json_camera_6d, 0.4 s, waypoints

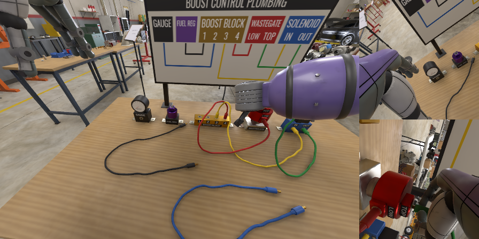R 346 -59 457, 92 28 29, -6 -62 78, 0, tips 14 40 105, 18 62 108, 6 45 62, -10 43 56. L -202 -107 208, 0 78 63, -10 63 -77, 96, tips 15 12 123, 21 -106 124, 4 -106 125, -13 -107 122. Base. Camera 1228, 0 -78 -63
{"right": {"position": [0.346, -0.059, 0.457], "rotation": [-0.398, 0.733, 0.552, -0.062, -0.622, 0.780], "gripper": 0.000, "thumb": [0.014, 0.040, 0.105], "index": [0.018, 0.062, 0.108], "middle": [0.006, 0.045, 0.062], "ring": [-0.010, 0.043, 0.056]}, "left": {"position": [-0.202, -0.107, 0.208], "rotation": [0.995, 0.063, -0.077, -0.100, 0.626, -0.774], "gripper": 0.096, "thumb": [0.015, 0.012, 0.123], "index": [0.021, -0.106, 0.124], "middle": [0.004, -0.106, 0.125], "ring": [-0.013, -0.107, 0.122]}, "base": [0.000, 0.000, 0.000]}

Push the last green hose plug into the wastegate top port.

{"right": {"position": [0.347, -0.047, 0.461], "rotation": [-0.399, 0.741, 0.540, -0.063, -0.610, 0.790], "gripper": 0.000, "thumb": [0.020, 0.059, 0.090], "index": [0.023, 0.040, 0.092], "middle": [0.006, 0.045, 0.062], "ring": [-0.010, 0.043, 0.056]}, "left": {"position": [-0.202, -0.107, 0.208], "rotation": [0.995, 0.063, -0.077, -0.099, 0.625, -0.774], "gripper": 0.096, "thumb": [0.015, 0.012, 0.123], "index": [0.021, -0.106, 0.124], "middle": [0.004, -0.106, 0.125], "ring": [-0.013, -0.107, 0.122]}, "base": [0.000, 0.000, 0.000]}
